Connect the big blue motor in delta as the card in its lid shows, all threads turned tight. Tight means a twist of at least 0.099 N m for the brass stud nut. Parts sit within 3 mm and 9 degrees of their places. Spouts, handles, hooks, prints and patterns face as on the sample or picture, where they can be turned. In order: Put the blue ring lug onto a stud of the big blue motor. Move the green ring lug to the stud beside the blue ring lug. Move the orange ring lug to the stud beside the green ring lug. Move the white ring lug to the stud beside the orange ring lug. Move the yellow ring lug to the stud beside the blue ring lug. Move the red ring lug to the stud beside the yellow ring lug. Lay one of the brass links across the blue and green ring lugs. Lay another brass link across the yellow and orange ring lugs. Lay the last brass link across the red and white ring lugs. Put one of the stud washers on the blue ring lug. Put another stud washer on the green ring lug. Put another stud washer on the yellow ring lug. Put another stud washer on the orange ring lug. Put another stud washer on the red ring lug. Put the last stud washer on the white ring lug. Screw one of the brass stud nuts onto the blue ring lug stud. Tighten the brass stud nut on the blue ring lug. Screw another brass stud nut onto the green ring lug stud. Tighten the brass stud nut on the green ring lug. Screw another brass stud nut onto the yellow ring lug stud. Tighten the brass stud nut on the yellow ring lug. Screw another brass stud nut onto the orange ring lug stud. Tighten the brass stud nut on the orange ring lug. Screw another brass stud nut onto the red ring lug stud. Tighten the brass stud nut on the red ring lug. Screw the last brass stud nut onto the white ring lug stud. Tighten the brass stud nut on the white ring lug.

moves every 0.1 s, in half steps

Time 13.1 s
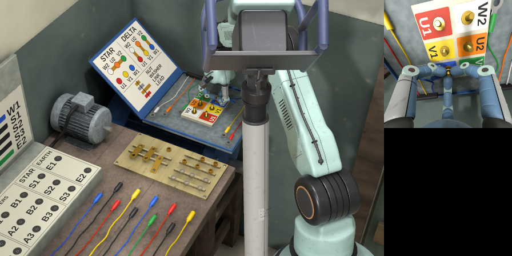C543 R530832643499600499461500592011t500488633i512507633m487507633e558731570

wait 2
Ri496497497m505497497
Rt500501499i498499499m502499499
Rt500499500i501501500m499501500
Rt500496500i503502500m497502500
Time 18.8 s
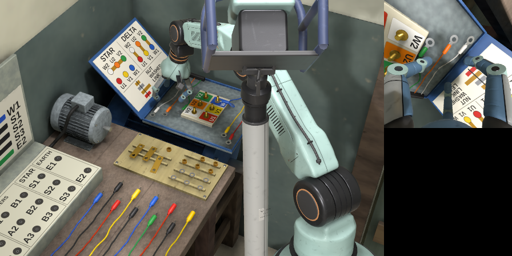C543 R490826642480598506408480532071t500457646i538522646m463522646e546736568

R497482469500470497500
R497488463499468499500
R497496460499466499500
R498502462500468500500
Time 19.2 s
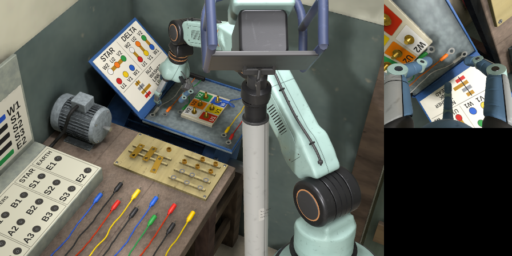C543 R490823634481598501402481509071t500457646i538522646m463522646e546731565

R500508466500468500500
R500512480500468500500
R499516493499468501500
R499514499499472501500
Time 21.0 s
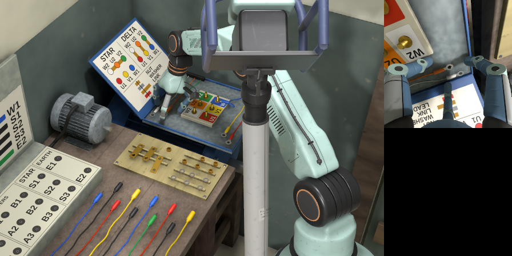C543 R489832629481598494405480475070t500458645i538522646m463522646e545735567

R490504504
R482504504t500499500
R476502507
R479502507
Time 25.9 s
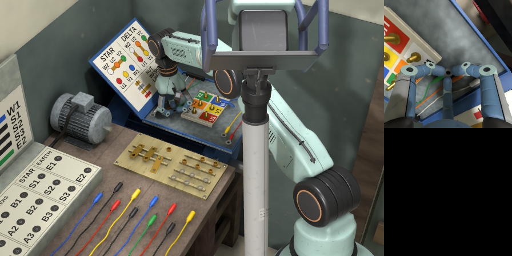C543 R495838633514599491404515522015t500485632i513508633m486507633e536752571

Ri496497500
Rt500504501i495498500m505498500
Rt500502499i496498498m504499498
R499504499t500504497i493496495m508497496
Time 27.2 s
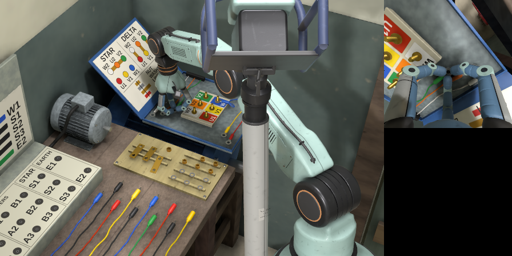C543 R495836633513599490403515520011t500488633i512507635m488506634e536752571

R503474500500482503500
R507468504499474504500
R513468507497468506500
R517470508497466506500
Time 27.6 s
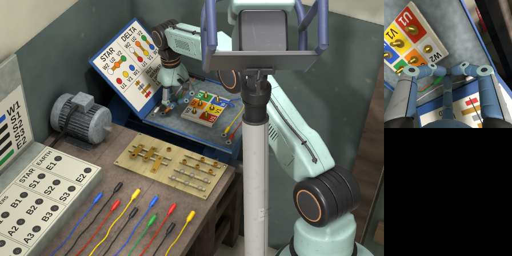C543 R497829634511599492401511500011t500488633i512507635m488506634e538747570

R521474513499466504500
R527478515500466506500
R528484517500466506500
R528488517499466504500
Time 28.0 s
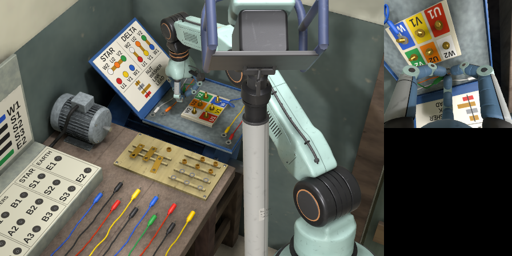C543 R503825638509599494404507473011t500488633i512507635m488506634e542742570

R531490517499466504500
R533492518501466504500
R533494518501466504500
R530498518501466504500
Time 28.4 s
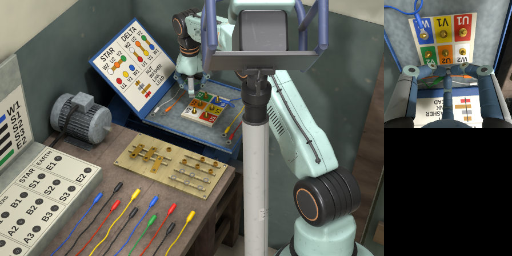C543 R510823641507600496414503449011t500488633i512507635m488506634e547739571

R530500518500466503500
R533502518500466503500
R533504518501466504500
R530508518501466504500
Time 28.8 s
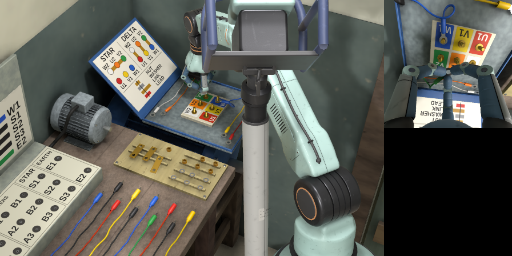C543 R517824646504600498430501428011t500488633i512507635m488506634e550737572

R527512515501464504500
R518518510501464504500
R509518506503468503500
R504516501503472503500
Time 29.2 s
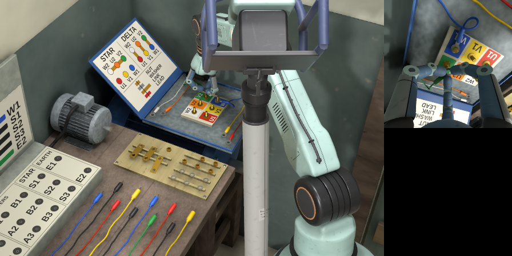C543 R520828647502600499451500413011t500488633i512507635m488506634e553737573

R501512501501478501500
R500506500501488501500
hold
R500500500500500500500
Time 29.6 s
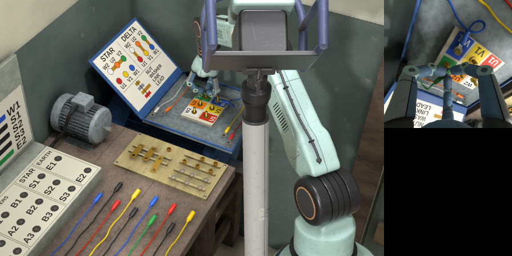C543 R520829647501600500458501409011t500488633i512507635m488506634e553737572

R500500500
hold
hold
R500500503
R501500507
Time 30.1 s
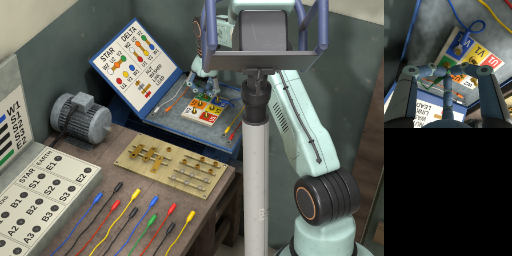C543 R520829648501600500458501409011t500488633i512507635m488506634e553737573

R503500506
R501500504
hold
hold
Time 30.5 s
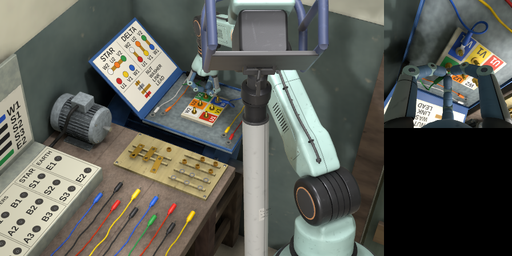C543 R520829649501600500458500409011t500488633i512507635m488506634e553738573

hold
R500504500
R500510500
R499512501
R500512503
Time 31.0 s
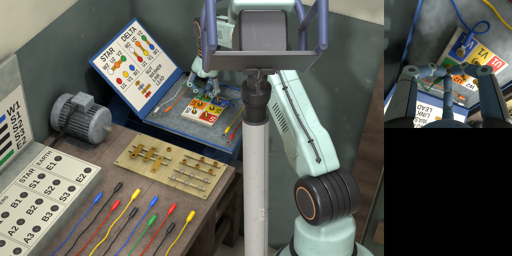C543 R520830649501600500458500409009t500490632i512506635m488506633e553739574

R501512501
R501510501
R501510501t500500501m506496496
hold
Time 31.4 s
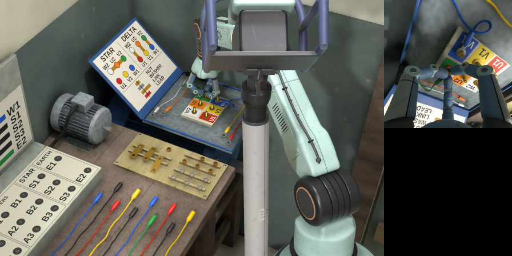C543 R520831649501600500458501409008t500492629i512507635m489507633e553739574

hold
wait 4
Ri492495494
hold
Rt500499502m506496495
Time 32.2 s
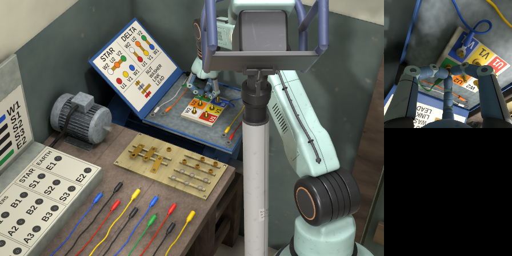C543 R520831649501600500458501409008t500492629i512507635m489507633e553739574

hold
hold
Rt500501500i492496495m506497496
hold
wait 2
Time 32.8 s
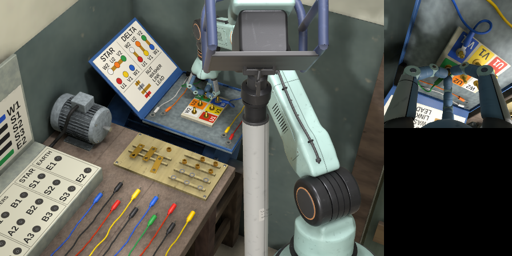C543 R520832649501600500458500409008t500491630i512506634m489506633e553739574

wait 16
R501502504i493497496m505497497
R501498504i497499498m502499499
Rt500499500i501500500m499500500
R501498501t500497500i503501500m497501500
Rt500494500i504502499m495502499
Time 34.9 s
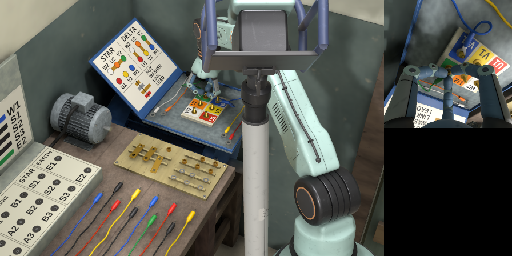C543 R520831649501600500458500409012t500489630i514507634m487507633e553739574

Rt500489501i508505499m490505499
Rt500490502i506504499m493504500
Rt500493501m496502500
Rt500496501
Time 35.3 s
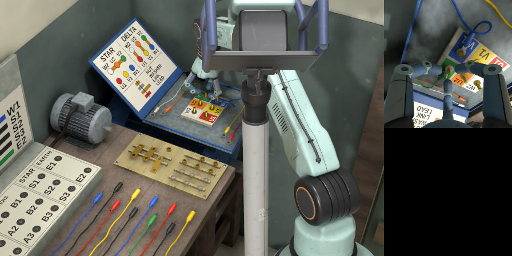C543 R520831649501600500458500409029t500478632i520511633m480511633e553739574

hold
R500498500t500503501i497498500m503498500
R500488500t500505499i495497497m504498498
R497478500500502500500t500503500i497498499m503499500
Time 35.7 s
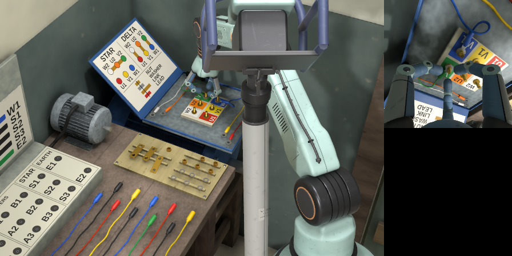C543 R520829649501600500458500409023t500481632i517510632m482510632e553738574

R486470492500508500500t500504498i494497497m506497497
R472470483500516500500t500498501i500501501m500500501
R462474476500526500500t500499501i501501501
R459484473500532500500
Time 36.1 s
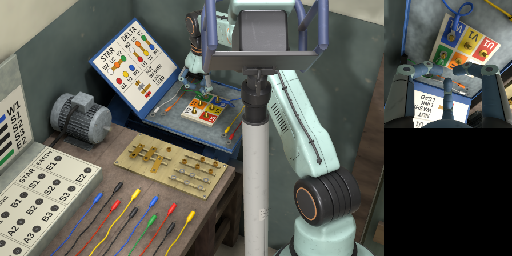C543 R514824645501600500444501417022t500481633i516510632m484509632e551736571

R456490473499532501500
R455492472499534501500
R455496472500534500500
R455500472500532500500
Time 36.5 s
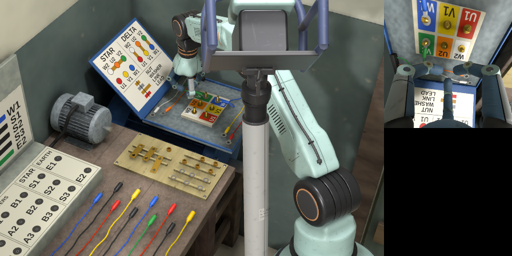C543 R504822639501600500425501434023t500481633i517510632m483510633e547734568

R455502472499532501500
R456504473499534501500
R455508472500534500500
R456512473500534500500
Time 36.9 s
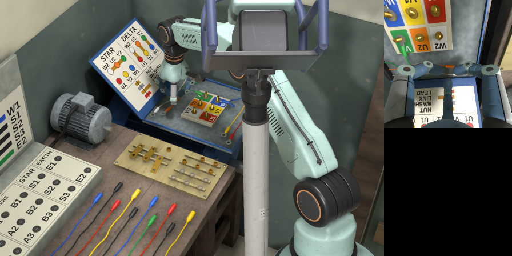C543 R494824633501600500411501455023t500481633i517510632m483510633e542735566

R460516478499534501500
R466520480499532501500
R479524487500534500500
R491522494500532500500
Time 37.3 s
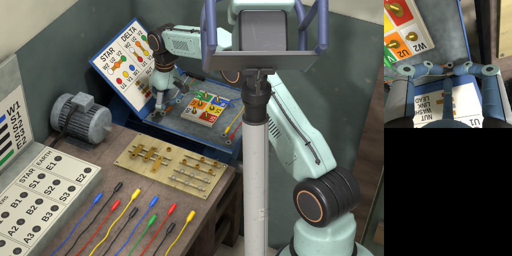C543 R488828629501600500402501480023t500481633i517510632m483510633e539738565

R499516499499528501500
R500510500499520501500
R500506500500512500500
hold
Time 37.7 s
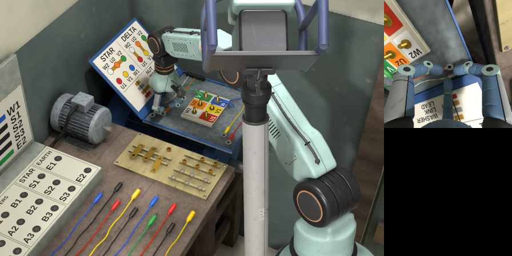C543 R488830629500600499400500493023t500481633i517510632m483510633e538739565

hold
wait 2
R496508501503504500500
R492518503506510503500
R493524501506512503500
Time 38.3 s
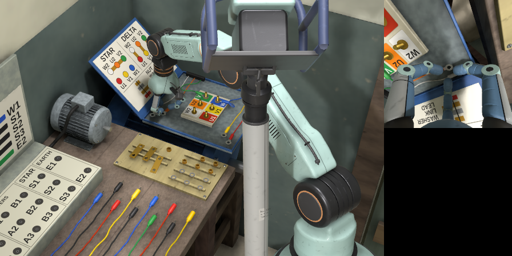C543 R487832630500600501400500496023t500481633i517510632m483510633e538739565

R497524500507510501500
R497522500504506501500
R500518500
R500512500500502500500
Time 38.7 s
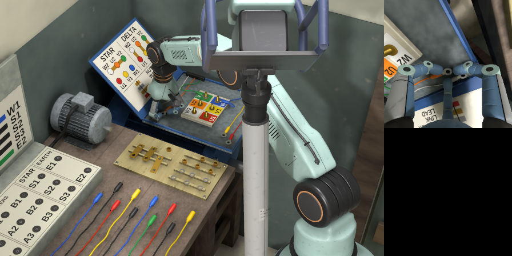C543 R486837630499600504400499501023t500481633i517510632m483510633e537740565

R500508500
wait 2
Rm500501501
hold
Rt500505500i496498500m504499501
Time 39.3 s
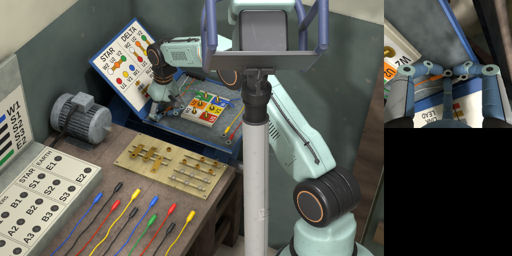C543 R486838630499600505400499502022t500481633i517510632m484509632e537740565

hold
Rt500505499i496497500m504498500
Rt500504500i496497500m504498500
Rt500504500i496497500m504498500
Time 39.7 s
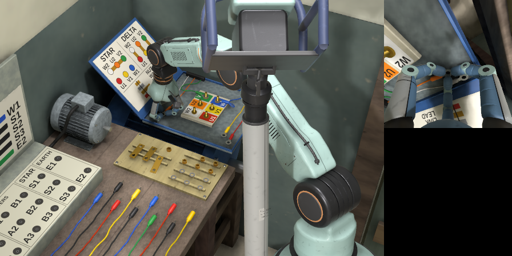C543 R486838630499600504400499502012t500486633i512507633m488507632e537740565

Rt500499500i499500500m501500500
Rt500501498i497498497m503498498
Rt500503497i495497495m505497496
hold
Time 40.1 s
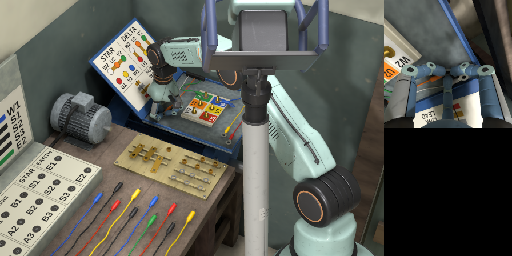C543 R486838630499600504400499502012t500486633i512507633m488507633e537740565

Ri496498497m504498497
hold
hold
R500494500
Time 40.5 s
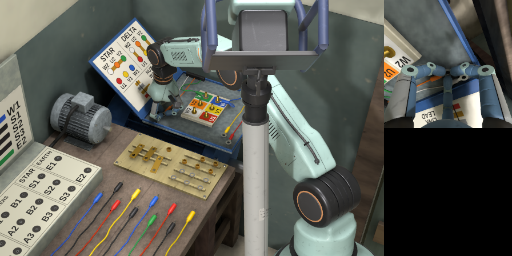C543 R486838630499600504400499502012t500486633i512507633m488507632e537740565

R500486500500498500500
R500476500500490500500
R503470503499482499500
R516460507499476499500
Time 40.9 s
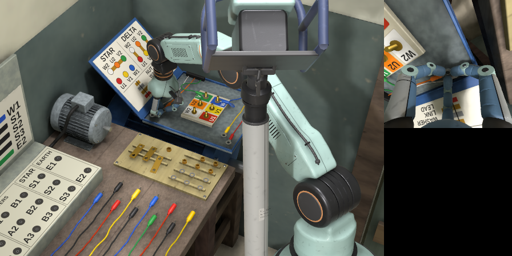C543 R486833630499600504400499495012t500486633i512507632m488507632e538738565

R533452510500470497500
R560454516499466496500
R579464525497466497500
R587480529497466497500
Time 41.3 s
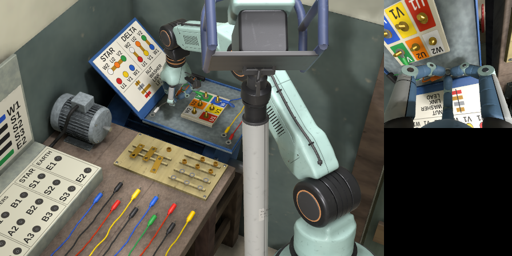C543 R498824633500600502404501471012t500486633i512507633m488507632e545732564

R584496526499466499500
R571508522499466499500
R552516518499466499500
R531522511497466497500
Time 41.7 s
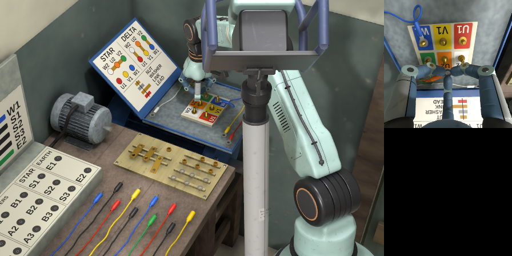C543 R514825638500600501415500447012t500486633i512507633m488507632e552729566

R513522504497468497500
R504516501499474499500i497496497
R500510500500480500500
R500504500501488499500
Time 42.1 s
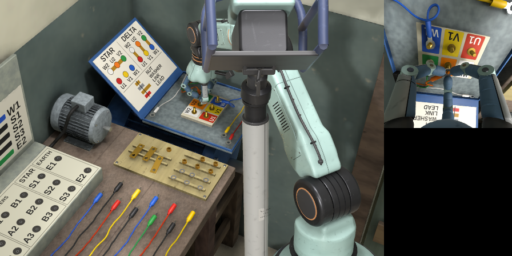C543 R516828639501600499428500431012t500486633i512507633m488507632e552731568

hold
R499500499500500500500
Rt500502498i497498498m502498498
hold
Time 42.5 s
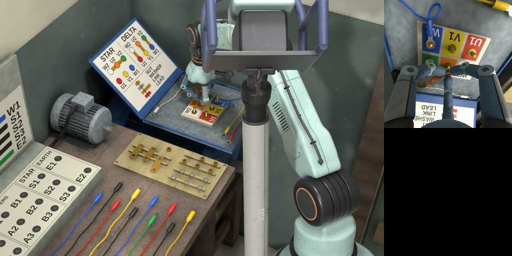C543 R516829639501600500429501429012t500486633i512506633m488507632e552731568

hold
R499506501
R499510501
R499512499
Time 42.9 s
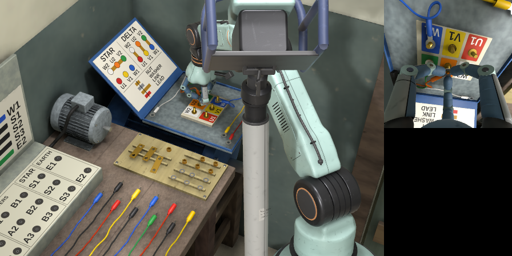C543 R515830639501600500429501429012t500486632i512506633m488507632e551732568

R499512499
R500512500
R501510501t500503498m502497498
hold
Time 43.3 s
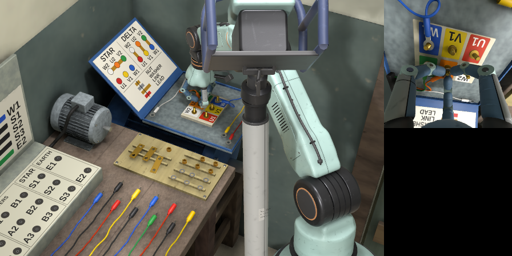C543 R515832639501600500429501429012t500486632i512506633m488507632e551733569

hold
Ri496498497m503498498
hold
Ri497498498m502499499
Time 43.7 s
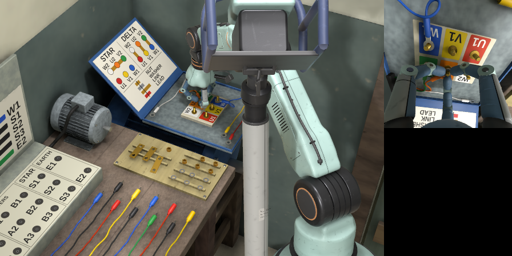C543 R515832639501600500429501429012t500486632i512507632m488506632e551733569

Rt500501500i499499500m501500500
Rt500499500i501500500m499501500
Rt500496500i503502500m497502500
Rt500494500i505503500m495503500
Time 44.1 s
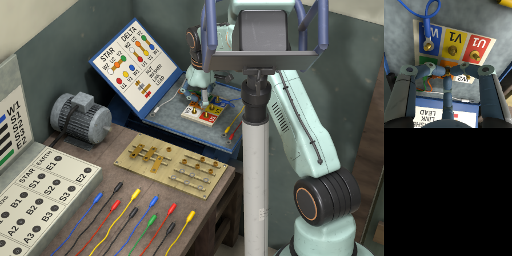C543 R515832639501600500429501429014t500484632i513507632m487507632e551733569

Rt500493500i507504500m493504500
Rt500495500m495504500
Ri503502500
hold
